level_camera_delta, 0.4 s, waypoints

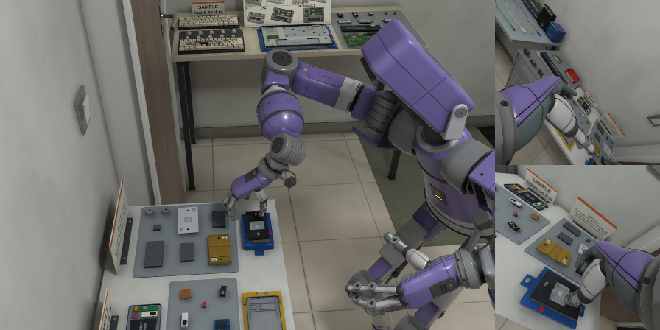R -9 963 989, 0 100 0, -100 0 -6, 59, tips 15 9 125, 23 83 126, 6 83 126, -10 41 66. L 207 687 581, -65 31 69, 62 -31 72, 96, tips 15 12 123, 21 -106 124, 4 -106 125, -13 -107 122. Base. Camera 1029, 0 63 78, 100 1 0

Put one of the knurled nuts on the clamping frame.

R419501525500529501478t500509500i500489500m500489500r500500500 L500500500 B500500500
